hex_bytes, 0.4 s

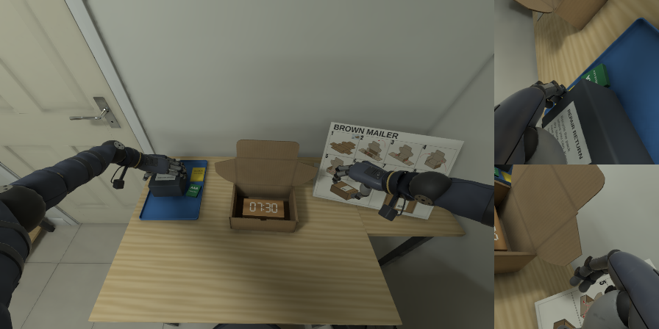R 307 527 380, -4 96 27, -61 -24 75, 50, tips 15 14 124, 24 79 125, 6 79 125, -10 40 66, -21 39 59. L -326 650 515, -6 96 26, -99 -3 -13, 96, tips 15 28 114, 21 -122 114, 4 -122 115, -12 -122 112, -28 -117 92. Base. Head 0 48. Camera 718, 0 74 67, 100 0 0

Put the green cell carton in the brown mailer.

8008008008008008007A58008008008008008008008008008008008008008008007DE7CB8028178B4833000800800800800800800800800800800800800800800800800800800800800
